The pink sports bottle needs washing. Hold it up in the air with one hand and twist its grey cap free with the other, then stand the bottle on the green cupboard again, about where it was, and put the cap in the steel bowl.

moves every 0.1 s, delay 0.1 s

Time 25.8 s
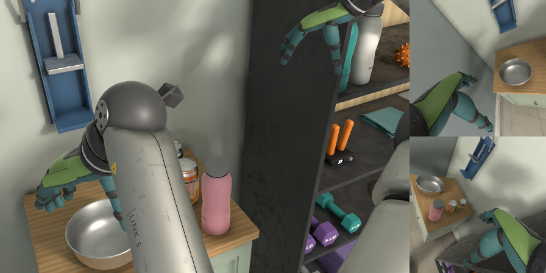C533 R558582449500600500412500548096t515488623i521606624m504606625r487607622l472604602e646572477 L460600354500600500588500452096t515512623i521394624m504394625r487393622l472396602e511593275

hold
R498501499499500501500
R496503498498501502500
R492506497496502504500
R489509496494503507500
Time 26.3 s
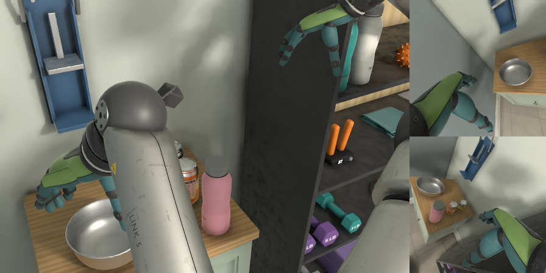C533 R557583448497600498413499549096t515488623i521606624m504606625r487607622l472604602e645573477 L460600354500600500588500452096t515512623i521394624m504394625r487393622l472396602e511593275

R487510495492504509500
R486512493491505511500
R484513493490506513500
R485513493489506513500
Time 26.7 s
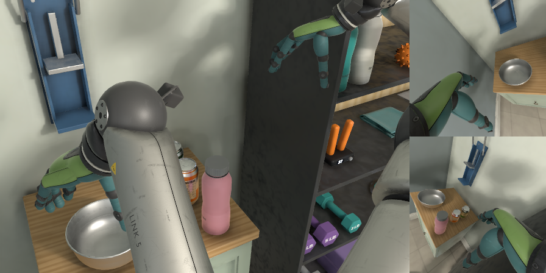C533 R550588445482597486417493555096t515488623i521606624m504606625r487607622l472604602e646581475 L460600354500600500588500452096t515512623i521394624m504394625r487393622l472396602e512593275

R486512494488506513500
R487512494488506514500
R487512494489506514500
R488513494489506513500
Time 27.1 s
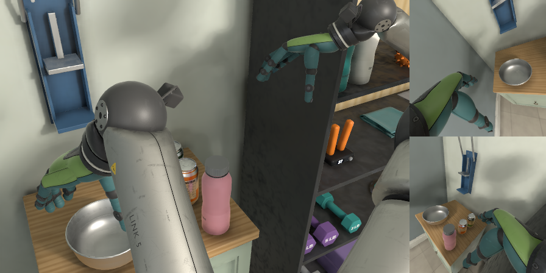C533 R543593442462588472424488564096t515488623i521606624m504606625r487607622l472604602e649594470 L460600354500600500588500452096t515512623i521394624m504394625r487393622l472396602e512593275

R488513495489506513500
R489514495488506513500
R489515495488506513500t500501500i500499500m500499500r500499500l500499500
R489515495489506513500e509529477
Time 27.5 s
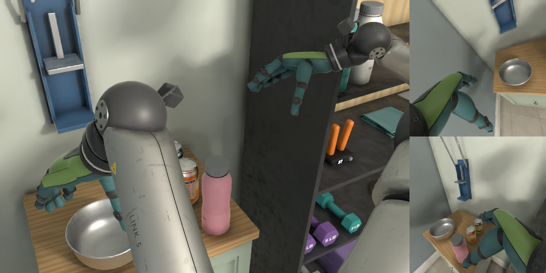C533 R538597439445575462432486572096t515488623i521606624m504606625r487607622l472604602e653607463 L460600354500600500588500452096t515512623i521394624m504394625r487393622l472396602e512593275

R490515495489506513500t500504501i500498501m500498500r500499500l500499500e509529474
R491516494489506513500t500502501i500498501m500497500r500497500l500499501e509530470
R491518495489506513500t500501500i500499500m500498500r500499500l500500501e508530466
R491519495488506513500i500499500m500498500r500498500l500499501e507530462
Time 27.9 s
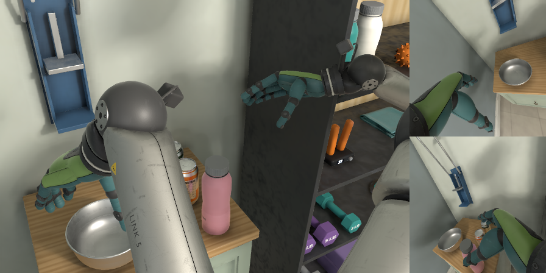C533 R532604436427553456442487581096t515491624i521603625m504604625r488604622l472603603e657620451 L460600354500600500588500452096t515512623i521394624m504394625r487393622l472396602e512593275

R492520495488506513500e506529459
R492521495489507514500t500501501i500501500l500499501e505527456
R492522495489507514500i500503499r500499500e503525453
R493524495488506513500i500502499m500499500r500499500e501522450
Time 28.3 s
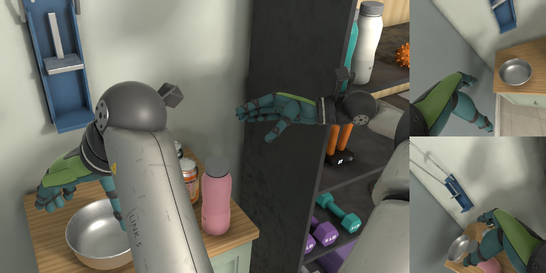C533 R528611435415529456452491587095t515491624i521600626m504603625r488603622l472601604e660632434 L460600354500600500588500452096t515512623i521394624m504394625r487393622l472396602e512593275

R494527495488506513500
R495529496489506513500
R496536497491505510500
R497545497495503505500
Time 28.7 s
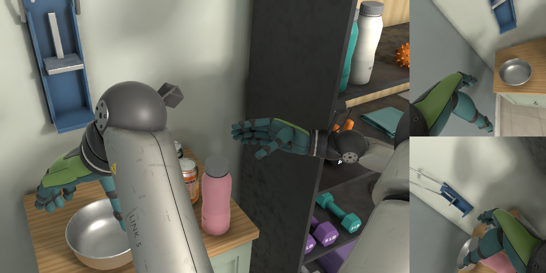C533 R525621433409507460460497592094t515492624i521601625m504602625r488602622l472601604e660640413 L460600354500600500588500452096t515512623i521394624m504394625r487393622l472396602e512593275

R498551498498501502500
R500551500
R500547499
R500540499
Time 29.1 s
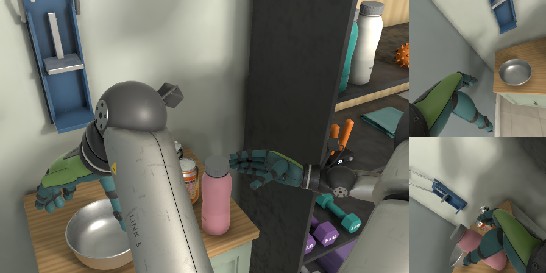C533 R524642433407500462462500593094t515492624i521601625m504602625r488602622l472601604e659642405 L460600354500600500588500452096t515512623i521394624m504394625r487393622l472396602e512593275

R500529500
R501519501
R500510500
hold
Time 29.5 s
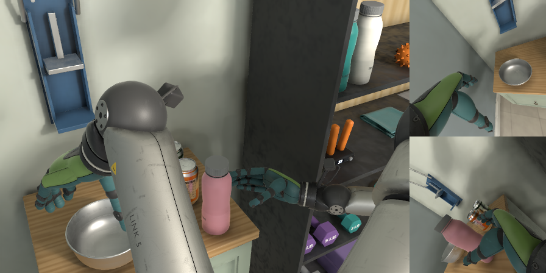C533 R524656433407500462462500593094t515492624i521601625m504602625r488602622l472601604e657642404 L460600354500600500588500452096t515512623i521394624m504394625r487393622l472396602e511593275

hold
hold
R495500500 L501500504501502501500
R489499499 L503501508501504502500
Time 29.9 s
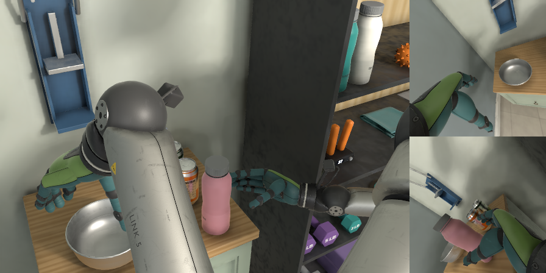C533 R524656433407500463463500593094t515492624i521601625m504602625r488602622l472601604e657642404 L460600355500600500588500452096t515512623i521394624m504394625r487393622l472396602e511593275

R479499496 L506502513502508503500
R471499492 L507502517503511504500
R468498490 L508502520505513505500
R471499489e472495495 L509502521505515506500
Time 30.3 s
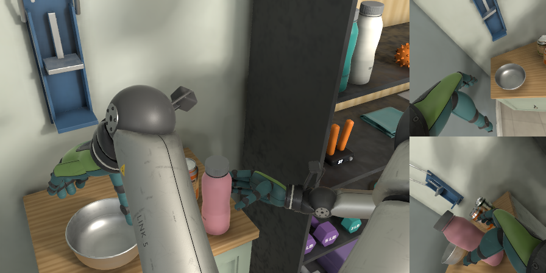C533 R514656430407500462462500593094t515492624i521601625m504602625r488602622l472601604e648641403 L462600361495600504580506441096t515512623i521394624m504394625r487393622l472396602e512594275

R483500493e484496502 L506502513503510504500
R494501498e496498507 L502501504502503501500
Re501499509
Re502499510
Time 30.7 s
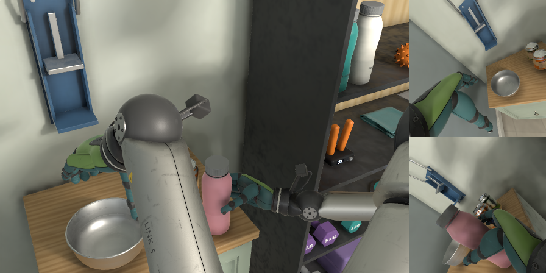C533 R508656428407500463463500593094t515492624i521601625m504602625r488602622l472601604e641640403 L464601366491599508573512432096t515512623i521394624m504394625r487393622l472396602e513596275

Re503499510
R500499500e502499512
R500499500e502498513
Re502498514
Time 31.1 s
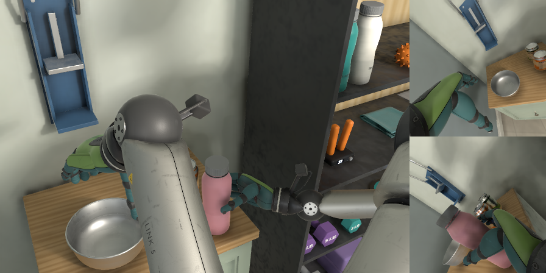C533 R508655428407500463463500593094t515492624i521601625m504602625r488602622l472601604e642639408 L464601366491599509573513432096t515512623i521394624m504394625r487393622l472396602e513596275

Re501497516
Re501496517
Re500495520
R499499499t500503500i500497500m500497500r500497500e498494520 L501500502500501500500
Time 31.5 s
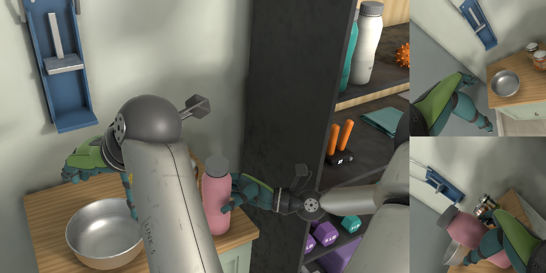C533 R508656428407500463463500593094t515492624i521601625m504602625r488602622l472601604e642638414 L464601366491599509573513432096t515512623i521394624m504394625r487393622l472396602e513596275

R492500497t500508500i500491500m500491500r500492500l500496502e491493515 L504501508502507502500
R485500495t500512500i500488500m500488500r500488500l500493503 L507501515505514504500t500499500r500501500l500501500
R485499494t500511500i500489500m500488500r500488500l500493503 L509501518506517505500t500495502i500503501m500502500
R490500495t500511500i500489500m500488500r500488500l500494503 L509501518506517504500t500499501i500502501r500502500l500501501
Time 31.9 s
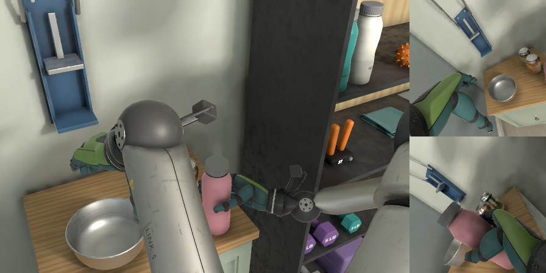C533 R504656426407500463463500593074t515502625i521590625m504592625r488592622l472596606e638635420 L466601371489598514562518424096t515511623i521394624m504394625r487394622l472397603e514597275

R495500498t500512500i500488500m500488500r500488500l500491502 L509501517506517503500m500502500
Rt500511500i500488500m500488500r500488500l501487502 L508501516506517503500t499500500i500501500m500502500r500502500l500501501
Rt500510500i500488500m500488500r500488500l500485501 L509501516506517503500t500499500
Rt500496500i500498500m500488500r500488500l500501500 L508501515506518502500t500498501i500501500m500502500r500502500
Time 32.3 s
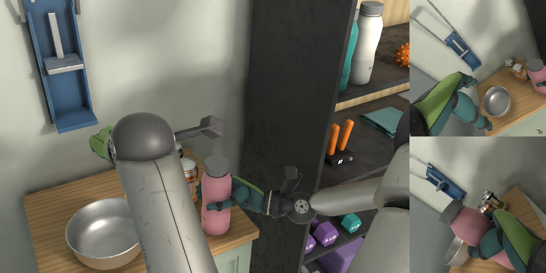C533 R502656426407500463463500593048t515514625i521577626m504577625r488577622l473584609e636635419 L470602379488596526539528412096t515510624i521399626m504396625r488396622l472397603e515599276

Ri500502500m500488500r500488500 L507500515505518501500m500502500r500502500l500501501
Rt500499500i500499500m500491500l500503500 L508500515504518501500t500498500i500497499m500502500r500502500l500502501
Rt500516499i500491499m500500499r500497499 L508500515504518500500t500495501i500495499m500501500r500502500
Rt502531495i500483497m500500498r500499499 L508500514504518500500t500488502i500499499m500502500r500502500l500502501
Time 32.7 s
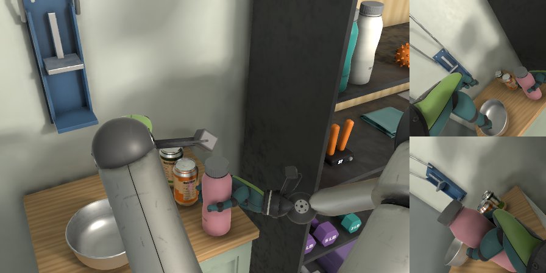C533 R502656426407500463463500593046t515509625i521576626m504564626r487568623l472586609e636635419 L474602386495594535513535407091t515507624i521403627m504399625r488398622l472399604e513599278

Rt502539490i500480495m500496496r500498499l500498500 L508500514503518500500t500499500i500499499
Rt502533491m500493496r501491497 L508500514501518500500t500494501m500503500r500502500
Ri499481495 L507500514500518500500t500504499l500499499e481485512
Rt501528493l500498500 L508499514500518500500t500497500i500502500r500502500l500502501
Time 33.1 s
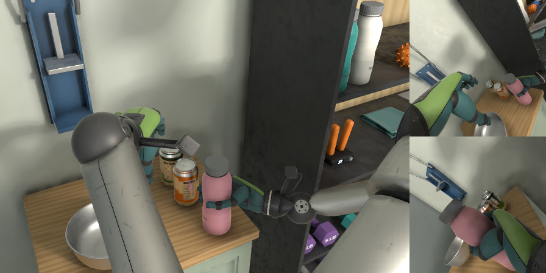C533 R502656426407500463463500593034t516520623i521572624m504565624r487569622l472584609e636635419 L478602393505592538487538409085t515501626i521401626m504401625r488400622l472401605e507597283

Ri499482496l500498500 L509499514499518500500t500489500i500508501m500504500r500502500
L509499515499518500500t500502499i500501500m500501500r500502500l500499500
L508499514498518500500t500496500i500503500m500503500r500502500l500501501
Rm501494498l500498500 L509498514497518501500t500506499i500499499r500502500l501500500
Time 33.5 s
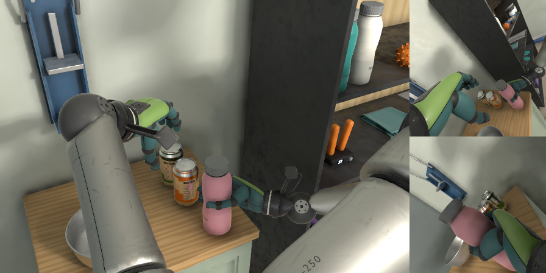C533 R502655426407500463463500593034t516520623i521571624m504565623r488568621l473582609e635635419 L482601399515593534462537415078t515497625i521405626m504404625r488403621l472401605e497589290

L510497514497518502500t500499500l501503501
L510498515496517502500t500503499i500500499m500502500r500502500l500501500
L511498515496517503500t500499500i500501500m500501500r500502500l500503501
L511497515496517504500t500493500i500505501m500503500r500502500l500502501
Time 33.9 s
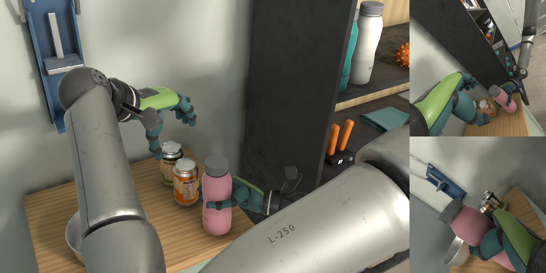C533 R502656426407500463463500593034t516520623i521571624m504565624r488568621l473581609e635635419 L487600405520595524439531427078t515499625i521406625m504406625r488405621l472403606e490587302

L511497514496515504500t500501500i500501500m500501500
L509498512497513504500t500501500r500501500
L507498509498510503500t500504500i500499500r500501500l500501501
L505498506499506501500
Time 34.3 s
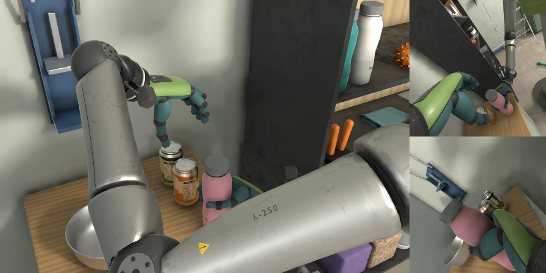C533 R502656426407500463463500593034t516520623i521571624m504565624r488568621l473581609e636635419 L491599411518597515422523441075t515498625i521408625m504407625r488406621l473405607e487589318

L502499502499503500500
hold
L500501500
hold
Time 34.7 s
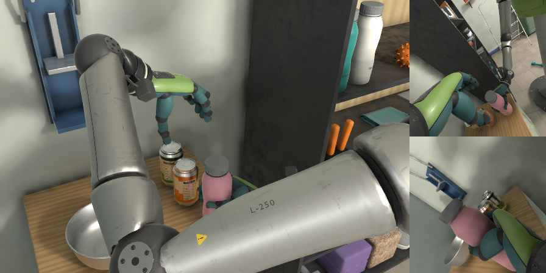C533 R502656426407500463463500593034t516520623i521571624m504565624r488568621l473581609e636635419 L492599412518597513420522444077t515499625i521408626m504407625r488407621l473407608e486590322

hold
hold
hold
R500496500 L502499502500502501500m500501500
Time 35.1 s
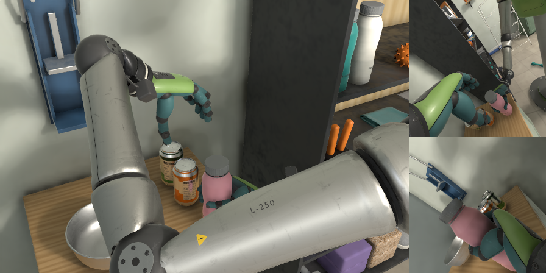C533 R502656426407500463463500593034t516520623i521571624m504565624r488568621l473581609e636635419 L492599412518597513420522444077t515499625i521408626m504407625r488407621l473407608e486590322

R500490500 L504499504499504502500t500492500i500503500m500503500r500501500l500499500
R500482500 L506498507498507503500t501500500i500499500m500501500
R499476499t500528493l500498500e506505490 L509497510498510504500t500489500i500505500m500504500
R499471499e505505488 L512497512498512505500t500503499i500500499m500499500
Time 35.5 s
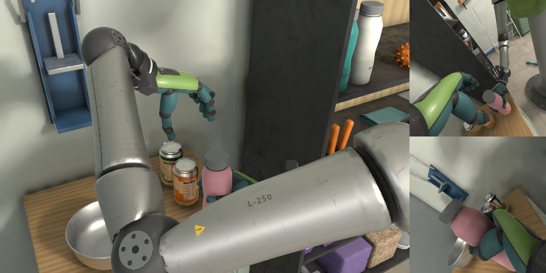C533 R502650426407500463463500593034t516520623i521571624m504565624r488568621l473581609e637636417 L494598414516598509415518451072t515496625i521408626m504409625r488408621l473407608e486590326

R499466499e504504489 L513497514497514505500
R499464497500500501500e503500503 L515496515497515506500i500498500e498492531
R499465496 L517495516498515507500e497486528
R500473497 L517495515498514507500t500501500e497484524
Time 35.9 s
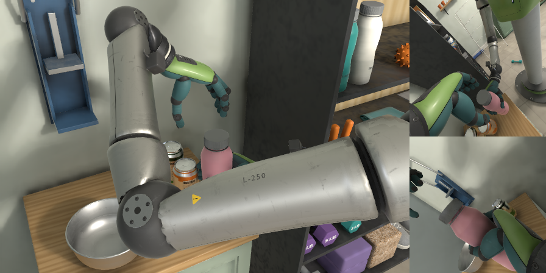C533 R501635424407500463463500593034t516519623i521571624m504565624r488568621l473581609e639637414 L500597420508600503405509470074t515497624i521409625m504409625r488408621l473407608e485588339

R499483498 L516496514499512506500e498484521
R499491498 L513497511499509504500e498487516
L509497507499506502500e499490510
L505498503500503501500
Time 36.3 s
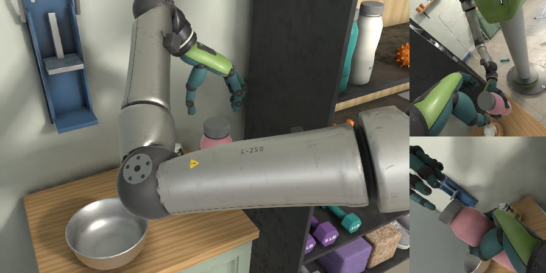C533 R501629423407500463463500593034t516519623i521571624m504565624r488568621l473581609e638635422 L506595425501600500401501486074t515498624i521409626m504408625r488408621l473407608e484581349

R500500501
L500500500
hold
hold
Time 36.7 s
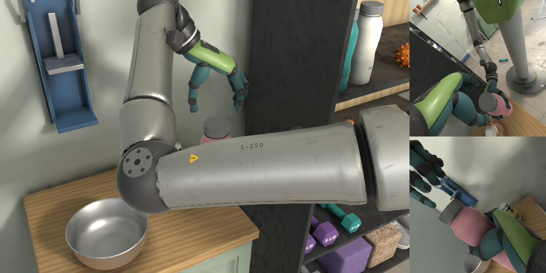C533 R501629423407500463463500593034t516519623i521571624m504565624r488568621l473581609e638635422 L507595426500600500401500487074t515498624i521409626m504408625r488408621l473407608e484580350

L500503500
L500506500e499497497
L500511500499500499500e497495495
Ri500483497m500495499 L500517501499500498500t500497500m500501500r500501500l500504501e499499495
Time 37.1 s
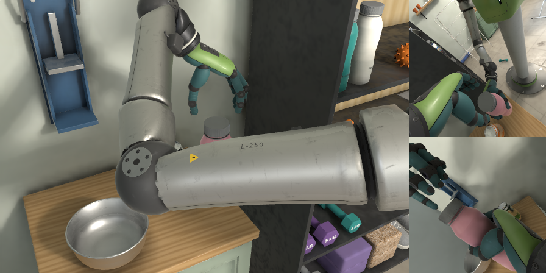C533 R501629423407500463463500593034t516519623i521571624m504565624r488568621l473581609e638635422 L507596426500600500401500487074t515498624i521409626m504408625r488408621l473407608e484580349

L499519501t500492500i500506500m500507500r500507500l500510502
L499518500t500486500i500511500m500512500r500512500l500515501
L500514499t500487500i500511500m500512500r500512500l500513500
L501510499t500488500i500511500m500512500r500512500l500511500
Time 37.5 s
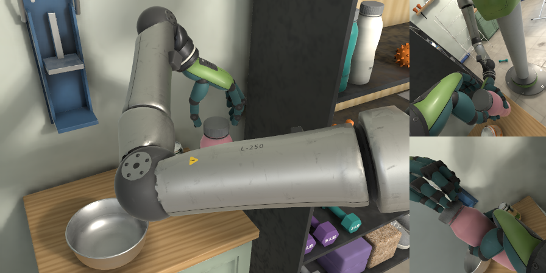C533 R501629423407500463463500593034t516519623i521572624m504565624r488568621l473581609e638635422 L507605426502600499401502487056t515488624i521417626m504417625r488417621l473420609e484581348

L500505500t500490500i500512500m500512500r500512500l500511500
L500502500499500500500t500499500i500501500m500499500r500504500l500499500
Lt501484498i500507499m500502499
Lt502469493i500513497m500505498
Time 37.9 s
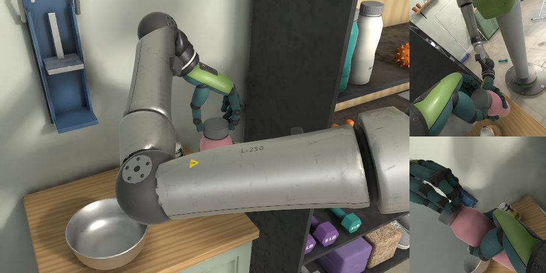C533 R501629423407500463463500593034t515519623i521572624m504565624r488568621l473581609e639635422 L507606426502600499401502487049t515486625i521422626m504422626r488427621l473427609e484582347

Lt503463489i499519496m500509497
Lt503466490m500510497
Lt504465489i499524495m500514497r500503500l500503500
hold
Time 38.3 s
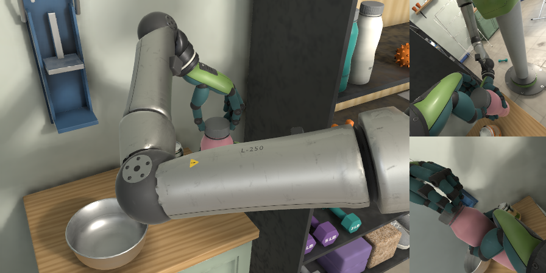C533 R501629424407499463463500593034t515519623i521572624m504565624r488568621l472581609e639635421 L507606426502600498401501487046t515481624i521420626m504421625r488426621l473424609e484582347

Lm501514497
hold
hold
L501501500500493500500
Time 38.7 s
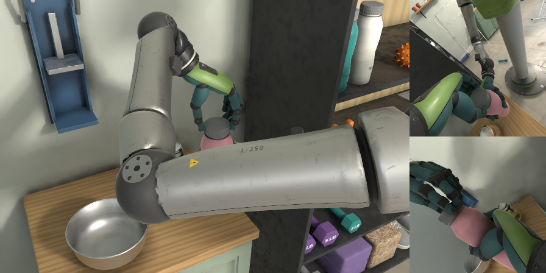C533 R501629423407499462462500593034t515519623i521572624m504565624r488568621l472581609e639635421 L507606426502600498401501487045t515482624i521421626m504422625r488429621l472427609e484582347

L501501500500486500500
L500502500500478500500
L500502500499471500500
L500501500499463501500t512464489i498522495r500501500
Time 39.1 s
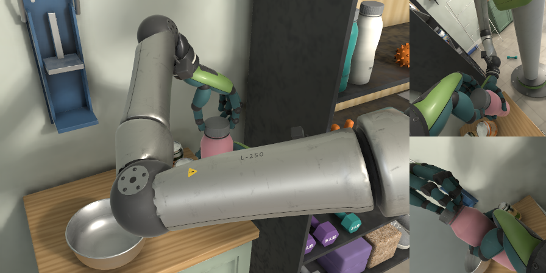C533 R501629424408499462462501592033t515520623i521572624m504564624r488568621l472581609e639635422 L507606426502600499407501464045t507482624i522423626m505421626r488428622l472427609e483582342

R500499499 L500501501500457501500t517464489i497520495m499515496r500505499
L499501501500454501500t522463489i497518496m498516496
Rt501527494i500482496m500499499l501498500 L498502500499453501500t525463489r500507498
L498501500499453501500t526462488
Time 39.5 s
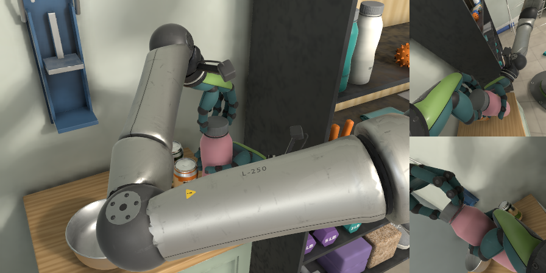C533 R501629423408499460460501592032t515520622i521573624m504563624r488566621l472580609e638634423 L507606426502600498444500417045t504482623i523424625m506421625r487429622l472427609e483581329

L500502499499454501500t516462488i497522495m499514497r500501500
L501502499499455501500t504464488m500512497r500498501
L501502500499455501500t498465489i500525495
L501502500499455501500t495466489r500498500
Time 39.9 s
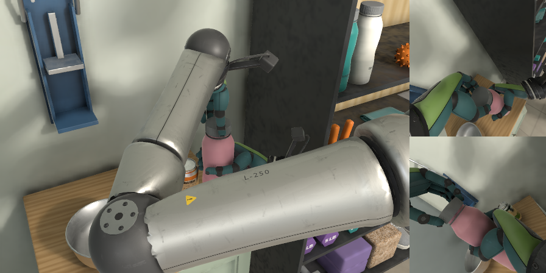C533 R501629423407499462462500593033t514519623i521571624m504563623r488566621l473580609e639635421 L507606426502600498508498400044t526481624i519420625m503424625r487432621l472427609e482578323

L501502500499456501500e501508526
L500502500499455501500t496465489r500501500e502509535
L499502501499455502500t497465489m502511497r500503500
L500502501498456502500e506509545
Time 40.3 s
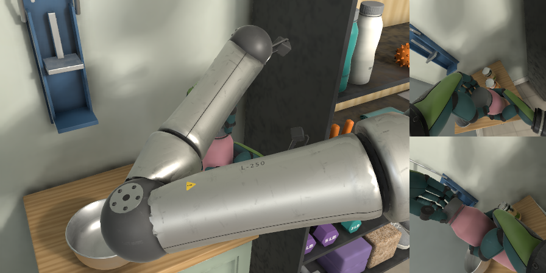C533 R501629423407499462462500593033t514520623i521571624m504563623r488566621l473580609e639635421 L507606426503600499568498427045t520482624i521421626m503423625r487431621l472427609e483582333

L500502501498457501500i499524495r500499500e502488542
L500502500499462501500r500496501e494459533
Rt504528494i500483497l499498500 L499502499499466501500e493442527
L498502499498467501500t501465489r500499500e497441526
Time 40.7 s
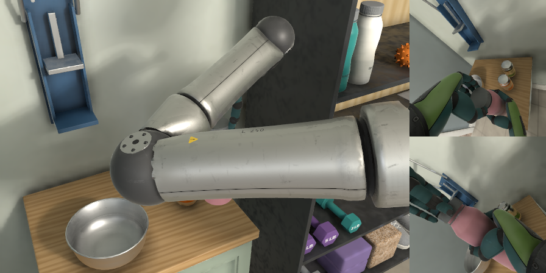C533 R501629423407499462462500593033t514519623i521571624m504563623r488566621l473580609e638635421 L508605426503600500597497477045t517482624i521421626m504422625r487430622l472427609e483576349

L498502499498464501500r500502499e504444529
Rl500497500 L498502499498458501500e509448531
L498501499498455501500e513457530
L498501499498457501500e514469526
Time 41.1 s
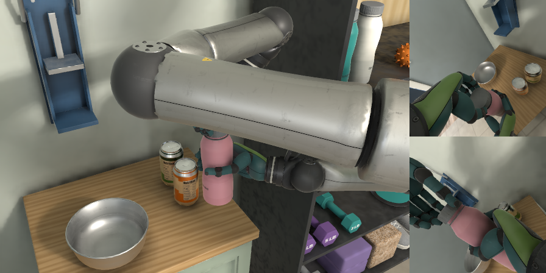C533 R501629423407499462462500593033t514519623i521571624m504563623r488566621l472579608e638635421 L507605426503600499595498532045t515482624i521421626m504422625r487431621l472427609e484551362

L499501499498463501500e511480519
L499500499498472501500e508486513
L499497499499485501500e506488507
L499494499e504488502
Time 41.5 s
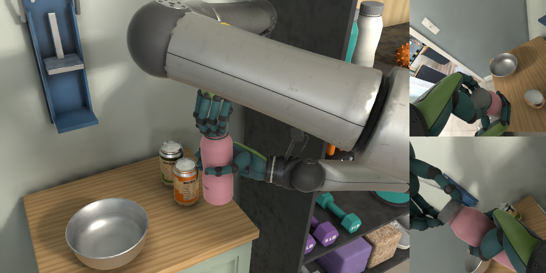C533 R501629423407500462462500593033t515519623i521571624m504563623r488565621l472579608e638635421 L507605426502600499569499572045t515482624i521421626m504422625r487431621l472427609e488541370

L499491499e503487500
L500489500e503486500
L500490500e503487500
L500492500e503489500
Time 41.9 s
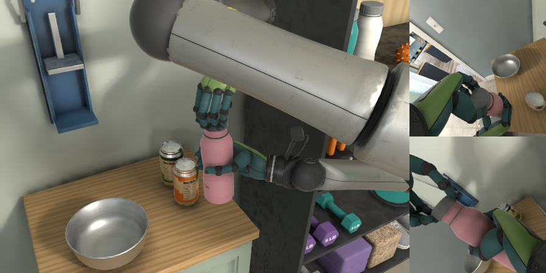C533 R501628423407500463463500593033t515519623i521571624m504563623r488565620l473579608e638635422 L507601426502600499568499573045t516482624i521421626m504422625r487431621l472427609e490535370

L500495500
L500498500
hold
hold
